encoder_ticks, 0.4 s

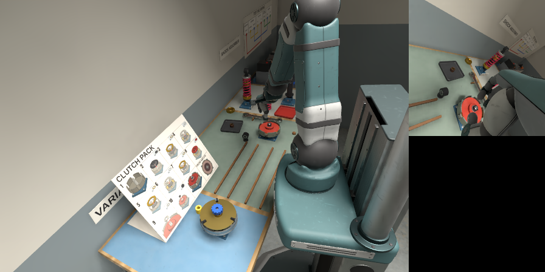R joints 70 9 139 -8 0, 219 -400 195, 1 -4 -100, 34 -94 4, 18, tips 17 24 106, 17 70 107, 7 44 74. Torso joints 667. Base. Camera 165 565 809, 27 -76 -59, -96 -24 -13
2847,2149,3633,1960,2045,18,17,24,106,17,70,107,7,44,74,667,0,0,2048

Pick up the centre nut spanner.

2855,2197,3595,1948,2057,18,17,24,107,17,71,107,7,44,73,667,0,0,2049
